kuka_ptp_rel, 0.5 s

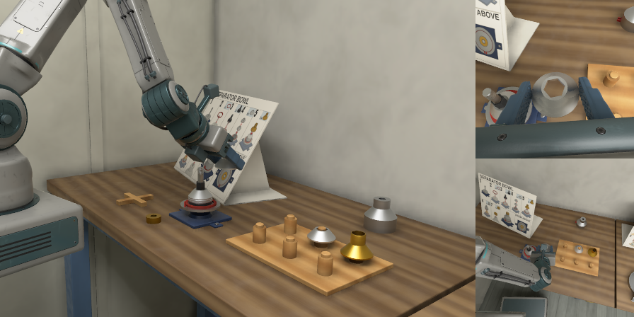R joints -9 34 -58 141 121 63 38, 472 -215 961, 79 -2 -61, -2 -100 1, 56. Torso joints 524. Base. Camera -319 -883 1201, 76 61 -22, 63 -77 3

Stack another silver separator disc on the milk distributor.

PTP_REL {A1 -7.69, A2 1.36, A3 4.96, A4 3.14, A5 5.09, A6 1.50, A7 -5.74}
GRIP(51.7)
